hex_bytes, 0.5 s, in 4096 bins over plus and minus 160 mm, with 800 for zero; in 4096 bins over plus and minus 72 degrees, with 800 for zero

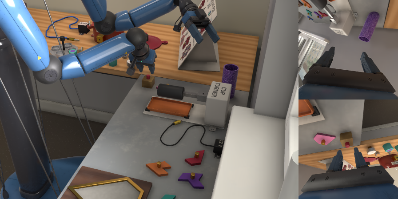R -11 733 1289, 16 84 52, -95 0 30, 37. L 220 593 1271, 43 46 -78, 77 26 58, 82. Base. Camera 820, 0 57 82, 100 0 0

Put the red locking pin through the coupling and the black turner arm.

8447FA89E8008008009B77FF8017F880080080021D800800800
